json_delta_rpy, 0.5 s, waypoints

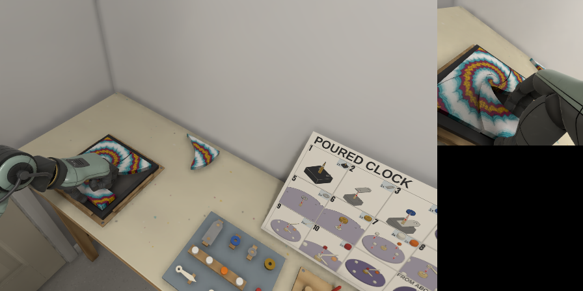R 548 -16 41, 1 -1 -100, 96 -28 1, 47, tips 20 23 149, 31 90 150, 7 88 149, -14 51 67. Base. Camera 275 -402 666, 67 16 -73, 35 -93 12

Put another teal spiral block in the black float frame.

{"arm": {"position": {"x": -0.1, "y": -0.3, "z": -3.0}, "grip": 0.43, "thumb": {"thumb_x": -0.4, "thumb_y": -1.1, "thumb_z": 0.1}, "index": {"index_x": 0.1, "index_y": 1.1, "index_z": 0.1}, "middle": {"middle_x": 0.0, "middle_y": 1.1, "middle_z": 0.1}, "ring": {"ring_x": 0.0, "ring_y": 0.0, "ring_z": 0.8}}, "base": {"forward": -0.1, "left": 0.0, "turn_left": 0.0}}
